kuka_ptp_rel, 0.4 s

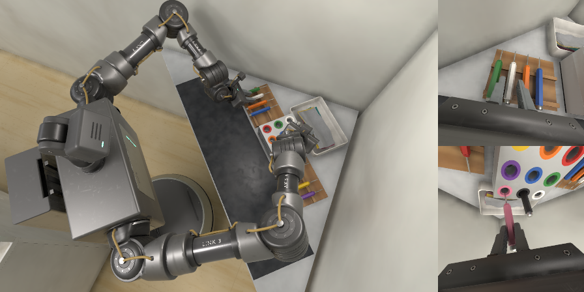R joints 107 18 -115 90 -38 -17 -46, 709 -60 991, 63 32 -71, -45 89 0, 16. L joints 93 33 -116 112 -52 -49 159, 614 217 862, 70 -1 -71, -1 -100 0, 25. Torso joints 692. Base. Camera 308 -351 1969, 8 35 -93, 93 -37 -6

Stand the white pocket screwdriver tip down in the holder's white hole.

R: PTP_REL {A1 -3.49, A2 -0.16, A3 -0.93, A4 -0.55, A5 2.58, A6 -2.58, A7 -1.80}
R: GRIP(10.3)
L: PTP_REL {A1 -2.02, A2 0.09, A3 -0.30, A4 -1.24, A5 2.79, A6 -1.14, A7 -2.65}
